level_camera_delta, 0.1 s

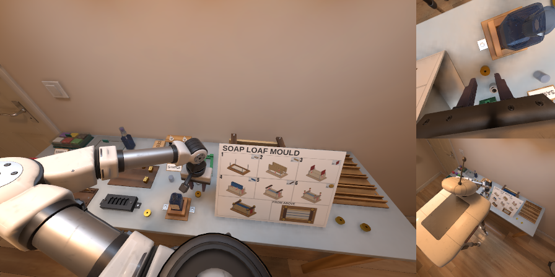R -43 565 307, 0 100 -1, -98 0 19, 40. Base. Camera 1487, 0 68 73, 100 0 0

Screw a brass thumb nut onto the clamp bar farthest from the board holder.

R500506499500500500500 B500500500
